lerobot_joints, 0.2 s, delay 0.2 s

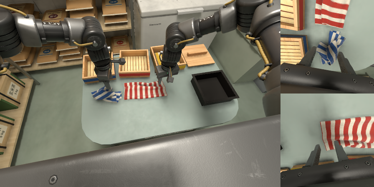R joints 93 25 -125 99 -56 -2 -21, 505 -220 70, 0 0 -100, -6 100 0, 40. L joints 92 7 -113 87 -67 4 69, 526 77 114, 0 0 -100, -98 19 0, 62. Torso joints 798. Camera 115 -12 676, 48 -9 -87, -18 -98 0
{"right_j1.pos": 93.4, "right_j2.pos": 24.8, "right_j3.pos": -125.3, "right_j4.pos": 98.9, "right_j5.pos": -56.2, "right_j6.pos": -1.8, "right_j7.pos": -21.0, "right_grip.pos": 36, "left_j1.pos": 92.5, "left_j2.pos": 7.3, "left_j3.pos": -113.3, "left_j4.pos": 87.2, "left_j5.pos": -67.3, "left_j6.pos": 3.6, "left_j7.pos": 68.9, "left_grip.pos": 56, "t1.pos": 798.1}

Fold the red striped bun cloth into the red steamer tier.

{"right_j1.pos": 93.2, "right_j2.pos": 24.0, "right_j3.pos": -125.3, "right_j4.pos": 96.9, "right_j5.pos": -56.1, "right_j6.pos": -0.7, "right_j7.pos": -22.8, "right_grip.pos": 34, "left_j1.pos": 92.7, "left_j2.pos": 3.6, "left_j3.pos": -115.7, "left_j4.pos": 83.1, "left_j5.pos": -65.1, "left_j6.pos": 5.6, "left_j7.pos": 53.1, "left_grip.pos": 50, "t1.pos": 798.1}
